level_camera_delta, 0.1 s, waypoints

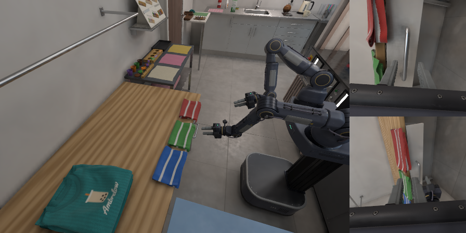R 445 741 899, -93 37 3, 36 93 -11, 18. L 215 890 773, -91 31 27, 30 95 -9, 40. Base. Camera 1650, 0 69 72, 100 0 0

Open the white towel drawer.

R500500500 L481505505 B499500500
